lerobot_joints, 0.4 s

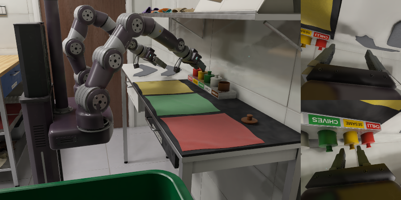R joints -24 28 1 88 1 7 -1, 631 66 951, 75 34 -56, -41 91 0, 36. L joints 13 -19 32 116 -9 -4 9, 483 282 934, 80 17 -58, -21 98 0, 94. Torso joints 485. Base. Camera 1 -1149 1208, 27 91 -31, 96 -29 0
{"right_j1.pos": -24.0, "right_j2.pos": 28.2, "right_j3.pos": 1.0, "right_j4.pos": 87.9, "right_j5.pos": 0.6, "right_j6.pos": 7.2, "right_j7.pos": -1.0, "right_grip.pos": 39, "left_j1.pos": 12.7, "left_j2.pos": -18.9, "left_j3.pos": 31.5, "left_j4.pos": 116.1, "left_j5.pos": -9.5, "left_j6.pos": -3.5, "left_j7.pos": 9.2, "left_grip.pos": 100, "t1.pos": 485.3, "forward.pos": 0.0, "left.pos": 0.0, "turn_left.pos": 0.0}

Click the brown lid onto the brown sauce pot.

{"right_j1.pos": -18.5, "right_j2.pos": 17.2, "right_j3.pos": 4.1, "right_j4.pos": 100.9, "right_j5.pos": 1.5, "right_j6.pos": 1.9, "right_j7.pos": -1.4, "right_grip.pos": 39, "left_j1.pos": 12.7, "left_j2.pos": -18.9, "left_j3.pos": 31.5, "left_j4.pos": 116.1, "left_j5.pos": -9.5, "left_j6.pos": -3.5, "left_j7.pos": 9.2, "left_grip.pos": 100, "t1.pos": 485.3, "forward.pos": 0.0, "left.pos": 0.0, "turn_left.pos": 0.0}
